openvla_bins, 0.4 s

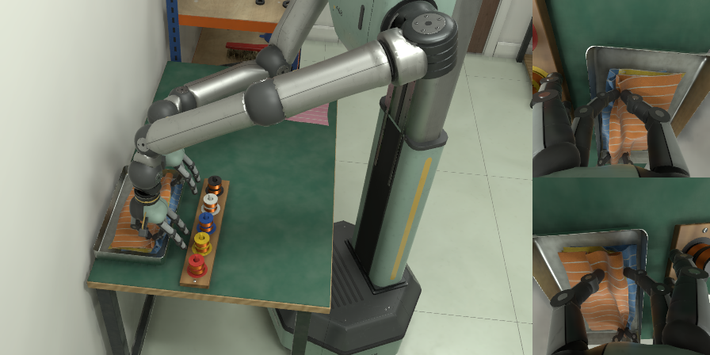R -266 10 1725, -4 70 71, 99 10 -4, 26, tips 0 -34 145, 23 74 146, 0 10 147, -23 74 147. L -292 144 1599, -8 67 74, -99 -13 1, 0, tips 0 8 146, 23 -86 141, 0 -9 148, -23 -84 142. Base. Camera 1294, 4 -70 -71

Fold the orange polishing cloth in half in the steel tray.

128 128 128 128 128 128 39 128 133 129 128 128 128 128 125 126 128 128 128 128 128 128 128 128 128 0 128 128 128 128 133 131 128 128 128 128 132 129 128 128 128
